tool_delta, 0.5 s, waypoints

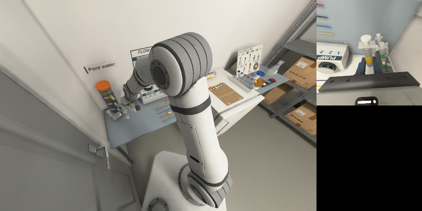R -199 570 469, -29 90 33, -77 -2 -63, 20. Camera 802, 0 79 62, 100 0 0

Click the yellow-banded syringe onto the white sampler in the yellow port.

R462558507493494481480
